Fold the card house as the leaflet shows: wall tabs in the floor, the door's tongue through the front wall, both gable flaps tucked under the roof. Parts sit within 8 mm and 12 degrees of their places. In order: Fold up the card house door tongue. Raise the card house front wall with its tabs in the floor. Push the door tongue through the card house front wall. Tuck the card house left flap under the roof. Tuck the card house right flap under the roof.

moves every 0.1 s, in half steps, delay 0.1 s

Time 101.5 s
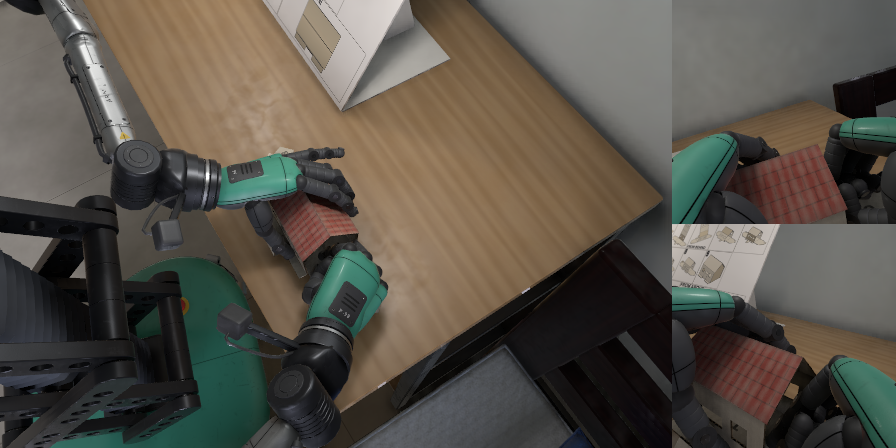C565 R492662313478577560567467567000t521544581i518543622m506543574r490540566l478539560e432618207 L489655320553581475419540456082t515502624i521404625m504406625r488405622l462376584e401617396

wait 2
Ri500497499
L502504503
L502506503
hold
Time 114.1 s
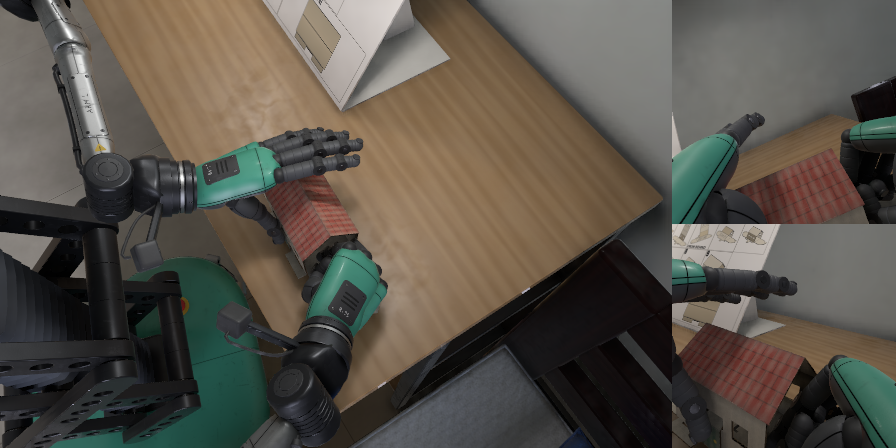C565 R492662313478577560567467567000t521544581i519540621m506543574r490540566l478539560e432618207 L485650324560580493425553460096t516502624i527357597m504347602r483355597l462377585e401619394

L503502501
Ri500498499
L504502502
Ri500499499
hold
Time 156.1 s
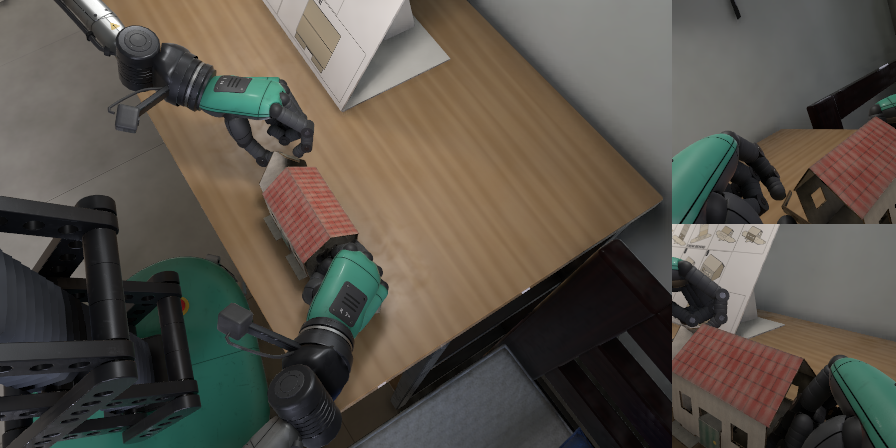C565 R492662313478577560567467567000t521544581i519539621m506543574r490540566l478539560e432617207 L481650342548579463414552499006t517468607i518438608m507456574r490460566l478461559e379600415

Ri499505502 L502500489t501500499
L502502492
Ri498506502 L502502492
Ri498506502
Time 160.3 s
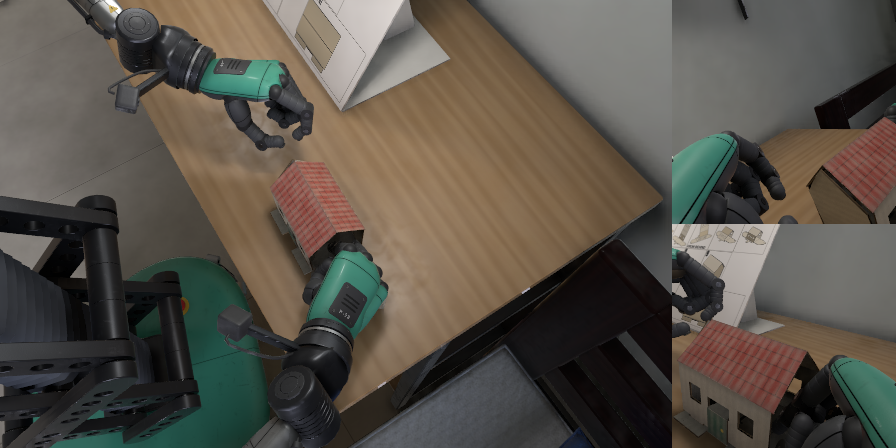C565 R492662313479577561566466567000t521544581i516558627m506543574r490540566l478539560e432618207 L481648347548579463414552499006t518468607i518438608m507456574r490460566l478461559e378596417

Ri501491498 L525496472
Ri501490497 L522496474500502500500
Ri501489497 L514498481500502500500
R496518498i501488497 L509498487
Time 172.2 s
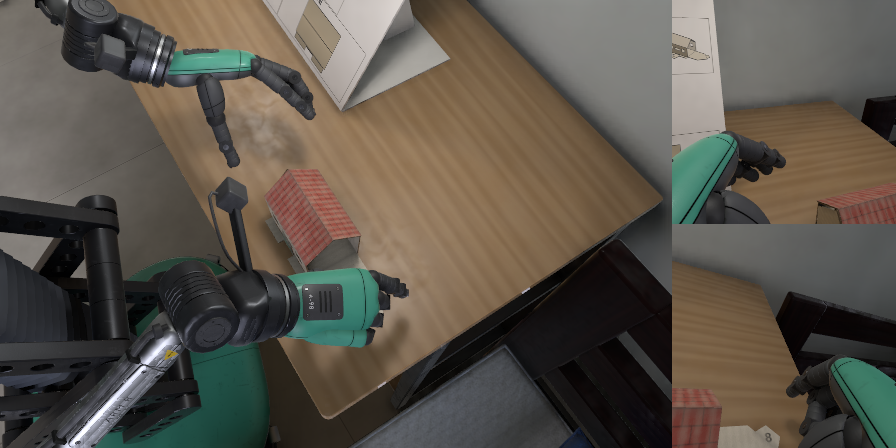C565 R501653297516596522599484496053t515500625i515591625m506544574r490540566l478539560e408631230 L475640344545573449415518450091t515505625i521401626m504398625r487398622l472398604e376595418

R506508501499510506500t500509492i500490487e513504513 L519512467490500504500t500499500i500499500m500500499r500503500
R506508501499508506500t501511485i501489486e519502504 L518512465490500504500t500492501i500503500m500502500
R506508501498508508500t501510486i502490489e523502502 L518514465490502504500t500499500i500499500m500501500
R506508501498510508500t501510490i501491495e522500505 L517516468492502503500t500495501i500502500m500502501r500501500
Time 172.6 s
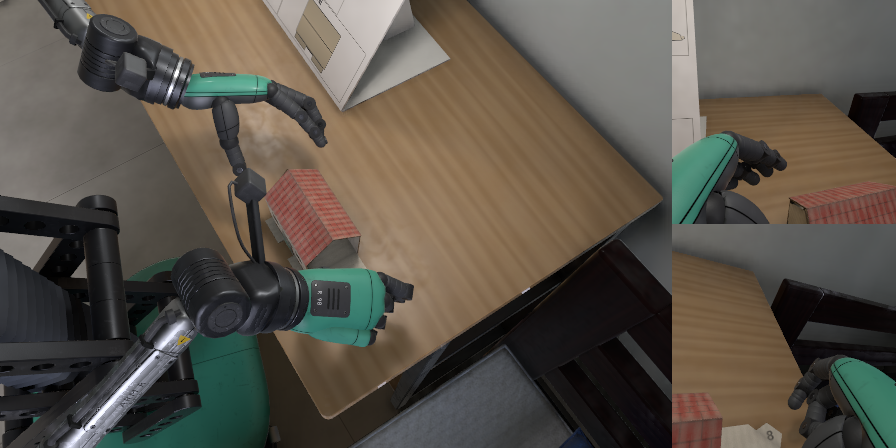C565 R502654297513597521599489490030t516514610i516576609m506544574r490540566l478539560e411631232 L479643336543571444414512450084t515500625i521403626m504400625r488400622l472401605e381603413

R506510501497510507500t500504496i500498499e518502510 L516516473494500502500t500504499i500499499m500502500
R508508502499508506500t500503499i500497500 L513516475496500500500
R507508503500508507500t500504500e515504512 L510518479
R507506503500510507500e520500509 L512520481498500501500t500502500
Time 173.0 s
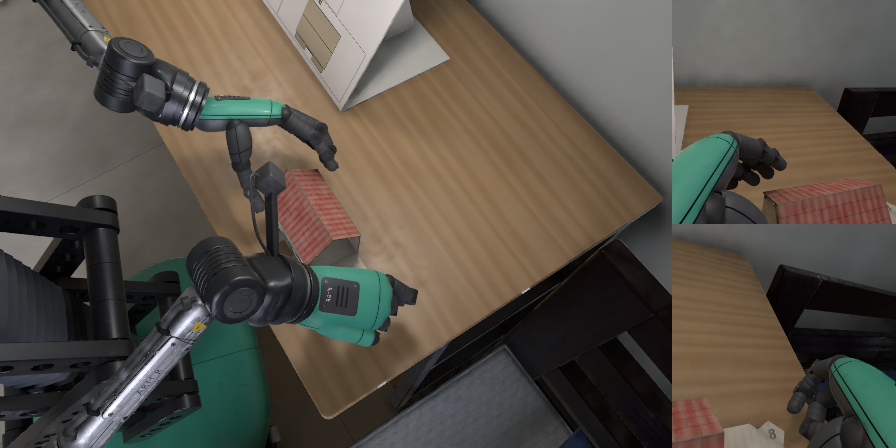C565 R504657298509598519598494482021t516521607i517571608m506544574r490540566l478539560e415632235 L482647330542569441414509450087t515504624i521402625m504402625r488401622l472401605e383608409

R506508501498510508500t500500499i500499500 L512520481
R506510501497508507500t501503499i501495499m500500498r500500498l500501498e522500505 L512520481
R506510501499508506500t501500500i500499500m500499500r500500499l500500499e526500500 L510522482
R507508500499508506500t500504500i500497499m500500499r500500499l501500499e523498499 L508520483
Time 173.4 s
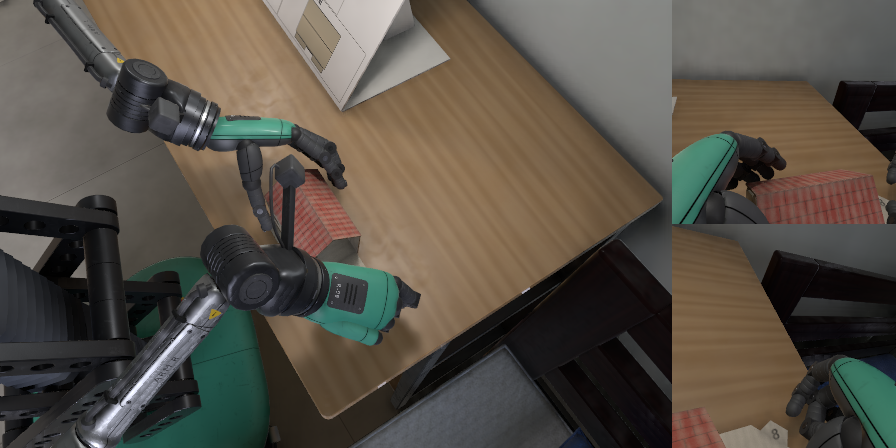C565 R505659298506598517597498477018t517523606i517568607m506544573r490540565l478539559e419632236 L485651327542569441414509450088t515505624i521402625m504402625r488401622l472401605e386613405

R504504500499506506500t500500501i500503500m500500501r500500501l501500501e514498503 L505510490
hold
R498500501t500499500 L500500500
hold
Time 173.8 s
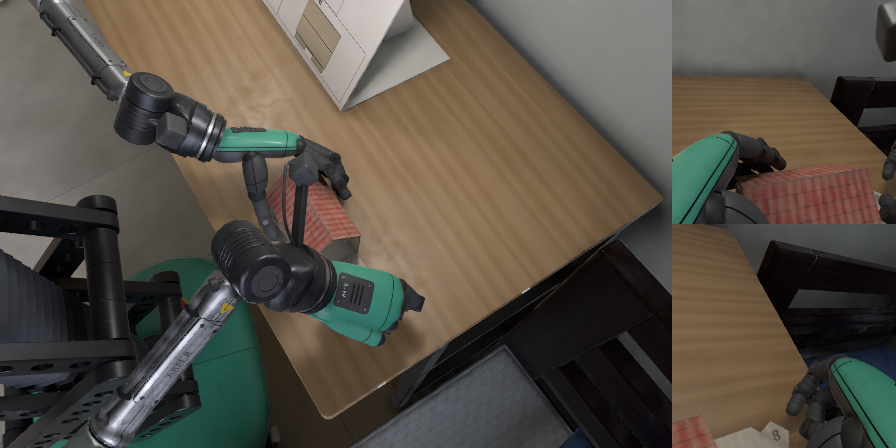C565 R505659298504599516597500474019t517523607i517571607m506544574r490540566l479539560e421631236 L485652326542569441414509450088t515505624i521402625m504402625r488401622l472401605e386614403

hold
hold
R502498499
hold
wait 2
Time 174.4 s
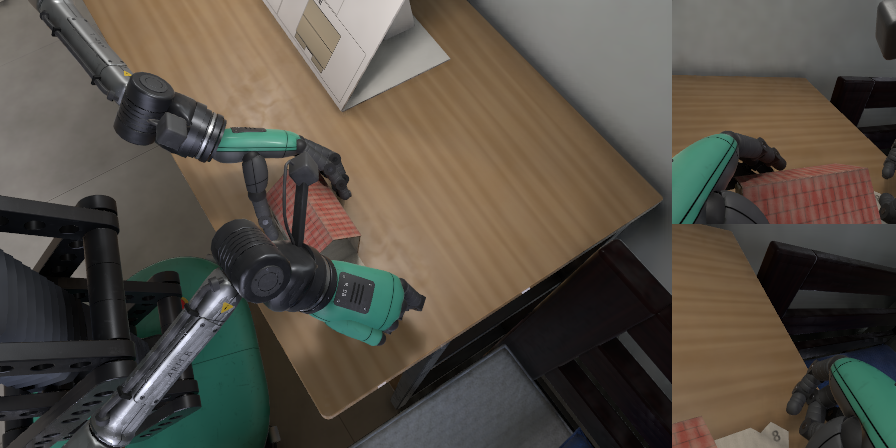C565 R505659298504599516597500474019t517523606i517571607m506544574r490540566l479539560e421631236 L485652326542569441414509450088t515505624i521402625m504402625r488401622l472401605e386614403

Lt500495500i500506500m500505500r500505500
Lt500490500r500510500l501505502
Lt500496500i500506500m500505500r500504500l501506503
Lt500496500i500505500m500505500r500504500l500506503
Lt500499500i500502500m499500500r500504500l500506502
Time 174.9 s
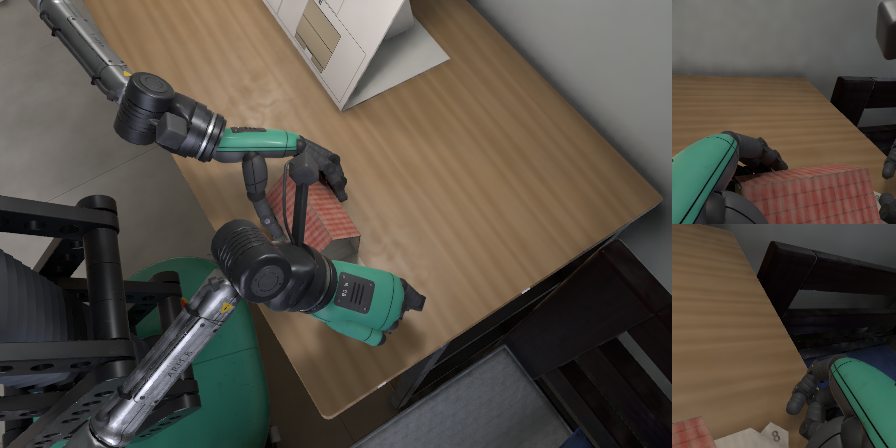C565 R505659298504599516597500474019t517523606i517571607m506544574r490540566l479539560e421631236 L485652326542569441414509450075t515499625i521409625m504408625r488408622l472407608e386614403

Lt500493500i500503500m499500500r500505500
Lt500488500i500505501m500501500
Lt500485500i500507501l500497499
hold
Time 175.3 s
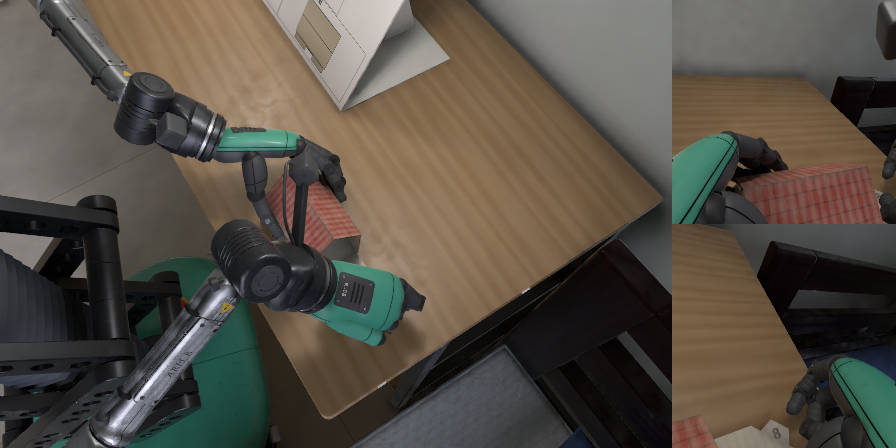C565 R505659298504599516597500474019t517523606i517571607m506544574r490540566l479539560e421631236 L485652326542569441414509450073t516496624i521408625m504409625r488413622l473411609e386614403

Lt499486500i500509500m500503500r500502500
Ll500499500
hold
hold
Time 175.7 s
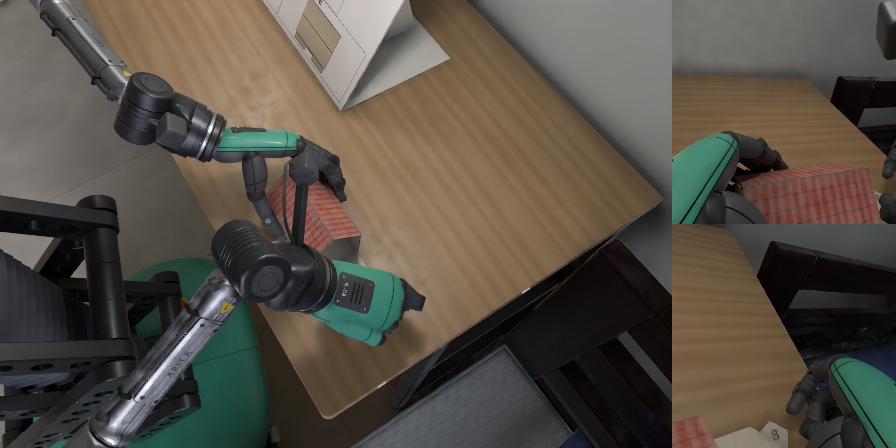C565 R505659298504599516597500474019t517523606i517571607m506544574r490540566l479539560e421631236 L485652326542569441414509450072t515496624i521409625m504410625r488414622l473410609e386614403

L500502500
L500504500
L499508498
L499510498
hold
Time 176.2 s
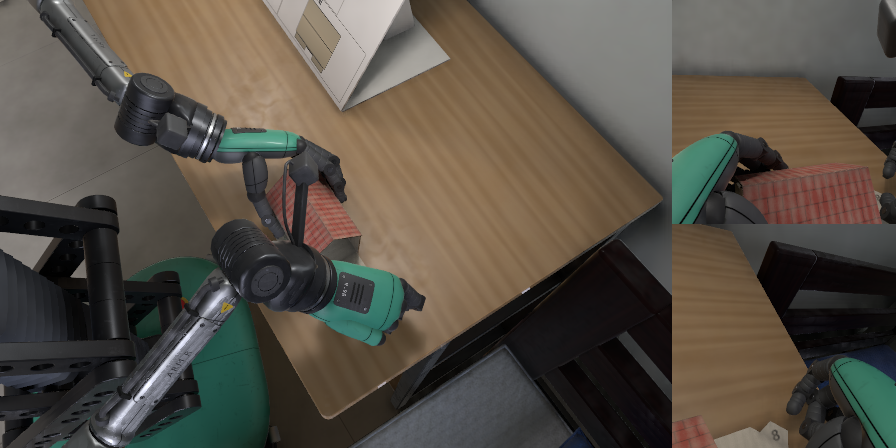C565 R505659298504599516597500474019t517523606i517571607m506544574r490540566l479539560e421631236 L485653325542569441414509450072t515496624i522409625m504410625r488414622l473409609e386614403

hold
R503510498501500502500 Lt499489500l500501500
R503522498502500503500 L500508500
R506528498502498506500 Lm500502500l500501500
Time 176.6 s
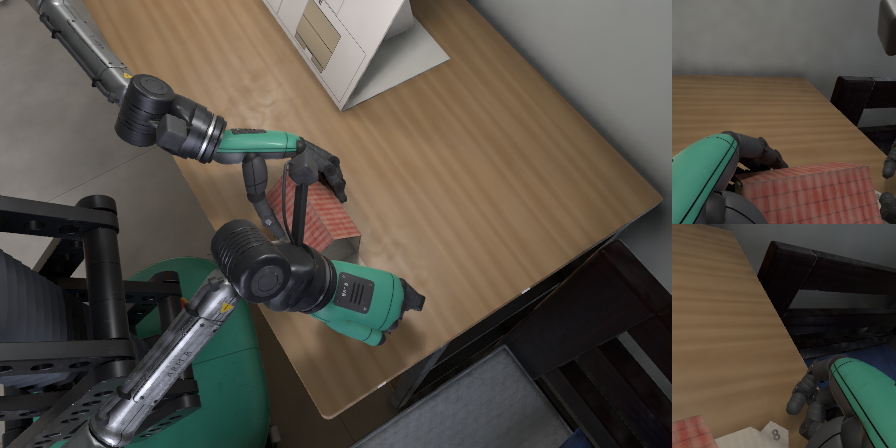C565 R506660298503599517597501474019t517523606i517571607m506544574r490540566l479539560e421631236 L485653326542569441414509450072t516496624i522409625m504410625r488414622l473410609e386614403

R506526498 Lt499490500i499508501l500502501
R504516500
R500506500501500502500 Ll500501500
R500500500 L499508498t499488500i499509500r500501500l500499500
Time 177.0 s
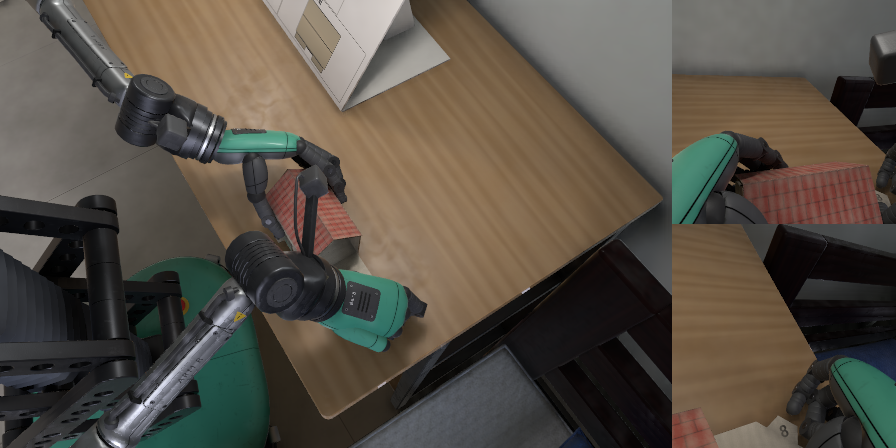C565 R506665297501598517597504475019t517523606i517571607m506544574r490540566l479539560e421631236 L485653326542569441414509450072t516496624i522409625m504410625r488414622l473411609e386614403

Lt499487500m500503500
Lt498487500
R502504499
R500510500 Lt498489500m500502500
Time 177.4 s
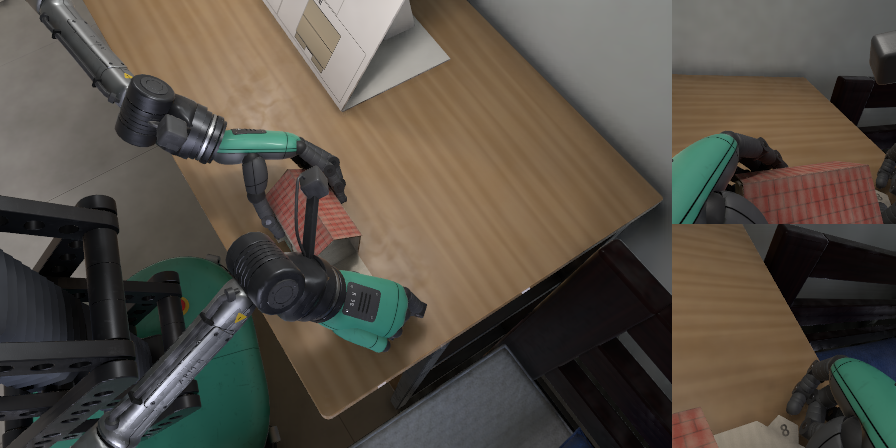C565 R506665297500598518597504475019t517523606i517571607m506544574r490540566l479539560e421631236 L485653326542569441414509450072t516496624i522409625m504410625r488414622l473410609e386614403

R500514500 Li499508501
R500516500 Lt498490500
R502518499
R502520499i499500501 L502510499t497490500i499509500l501500500
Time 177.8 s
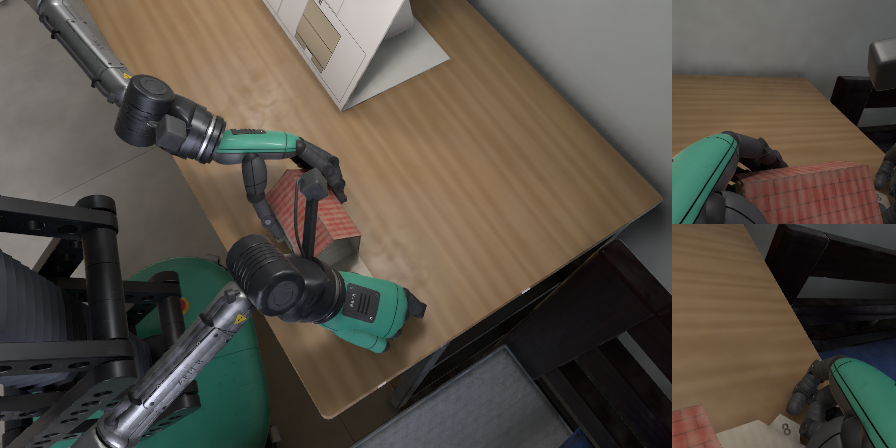C565 R506666298501598518597504475018t517524605i517571607m506544574r490540566l479539560e421631236 L485653326542569441414509450072t516495624i522408625m504409625r488414622l473410609e386614403

Rt500499502 Lt497489500i499510500m500503500
L500510500501500502500
Rt501499503
Lt497490500i499509501
Rt501501502i500498501 Lt497491500
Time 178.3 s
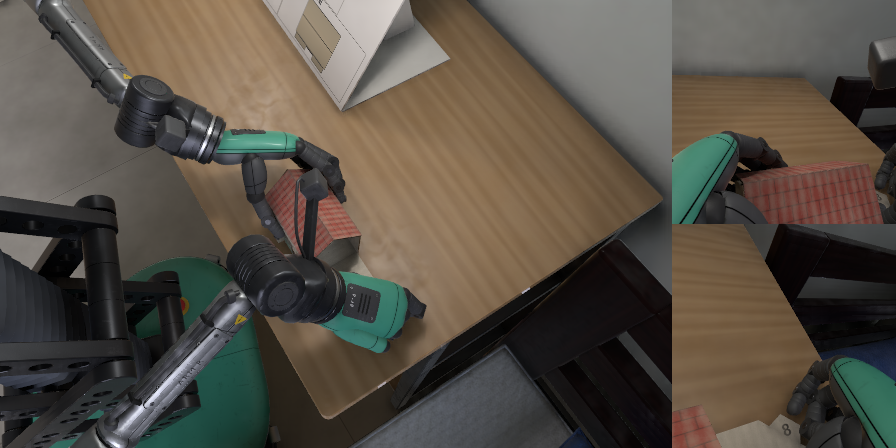C565 R506666298501598518597504476018t516524605i517570607m506544574r490540566l479539560e421631236 L485653326542569441414510450072t516495624i522408625m504409625r488414622l473410609e386614403

Rt501504502i501496501
Rt501504501 Lt497490500
Ri501495500 Lt497489500i499510500
Ri500495500
